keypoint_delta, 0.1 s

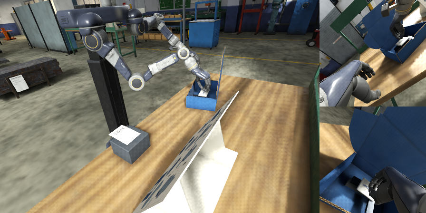R 224 444 892, 2 100 1, 93 -2 -37, 0, tips 16 43 121, 21 54 123, 4 56 124, -13 68 121, -28 90 109. L 208 408 1184, 20 97 -16, -77 26 59, 44, tips 15 -17 125, 21 -76 125, 4 -77 126, -13 -76 121, -27 -79 110. Base. Camera 521, -4 53 85, 100 8 0

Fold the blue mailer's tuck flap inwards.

R471467481497499520505500516t499490504i500504502m500501502r500500500l500499500 L499499500498502503504500498i500500500r500500500l500500500 B500500500
